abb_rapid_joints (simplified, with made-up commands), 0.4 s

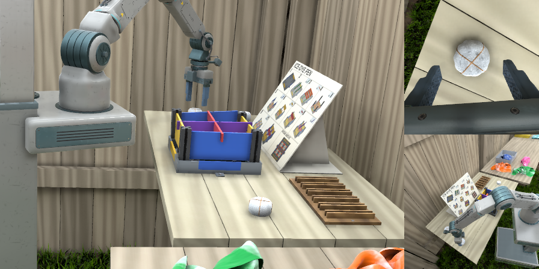R joints -34 51 -12 84 13 47 5, 589 265 67, -1 0 -100, 22 -98 0, 78. Torso joints 544. Base. Camera -481 -1554 544, 50 82 -28, 86 -50 8
MoveAbsJ [-34.3,51.0,-12.1,84.1,12.9,46.8,5.1], v10, fine, tool0;
g_MoveTo 78.2;
Set_torso [543.9];
Set_base [0.0,0.0,0.0];

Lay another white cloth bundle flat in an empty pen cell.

MoveAbsJ [-34.4,53.1,-12.3,84.1,14.0,44.7,7.2], v50, fine, tool0;
